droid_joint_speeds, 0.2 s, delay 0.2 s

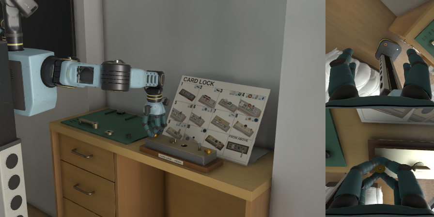R joints 74 113 -85 123 -90 78 -70, 291 -477 72, 0 0 -100, -18 -98 0, 0, tips 19 -3 130, 19 6 130, -19 5 131, -19 -5 130. L joints 132 86 -99 134 -64 111 -15, 299 301 257, 0 0 -100, 39 -92 0, 112, tips 19 66 131, 19 -66 131, -19 -66 131, -19 66 131. Torso joints 654. Base. Camera -1067 -1218 613, 85 44 -27, 46 -89 0

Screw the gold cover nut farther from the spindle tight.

[-0.07, 0.01, 0.09, 0.00, 0.03, 0.00, 2.23, 1.00, 0.000, 0.000, 0.000, 0.000, 0.000, 0.000, 0.000, 0.000, 0.000, 0.000, 0.000, 0.000, 0.02, -0.02, 0.02, -0.02, 0.03, 0.02, 0.01, 0.00, 0.000, 0.000, 0.000, 0.000, 0.000, 0.000, 0.000, 0.000, 0.000, 0.000, 0.000, 0.000, -0.011, 0.000, 0.000, 0.00]
